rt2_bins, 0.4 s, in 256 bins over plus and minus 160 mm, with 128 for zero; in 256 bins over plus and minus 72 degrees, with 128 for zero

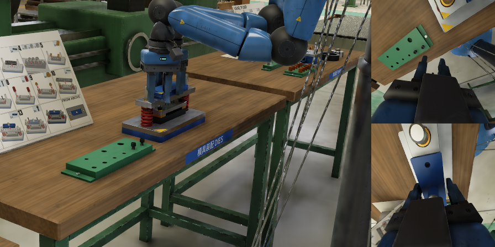R 482 -17 121, 0 0 -100, -94 35 0, 65. L 469 203 151, 0 0 -100, -90 -44 0, 31. Base. Camera 203 1577 529, 13 -94 -30, -99 -16 7

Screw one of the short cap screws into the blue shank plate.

0 128 128 135 128 128 128 79 129 130 127 128 128 135 187 128 128 128
